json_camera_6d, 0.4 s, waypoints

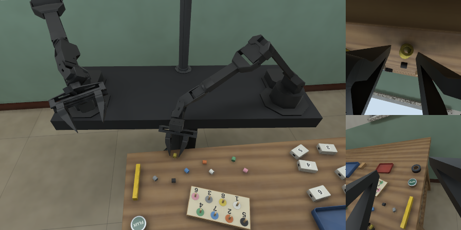R -220 24 550, 44 82 -36, -89 37 -26, 66. L 7 153 823, -16 99 2, 98 16 -15, 34. Camera 1525, 0 -68 -73
{"right": {"position": [-0.220, 0.024, 0.550], "rotation": [0.074, -0.437, -0.896, -0.893, 0.372, -0.255], "gripper": 0.066}, "left": {"position": [0.007, 0.153, 0.823], "rotation": [0.150, 0.000, 0.989, 0.976, 0.158, -0.148], "gripper": 0.034}}

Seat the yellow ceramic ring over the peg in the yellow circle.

{"right": {"position": [-0.220, 0.024, 0.550], "rotation": [0.074, -0.438, -0.896, -0.892, 0.372, -0.256], "gripper": 0.066}, "left": {"position": [0.009, 0.153, 0.826], "rotation": [0.170, -0.012, 0.985, 0.974, 0.153, -0.166], "gripper": 0.034}}
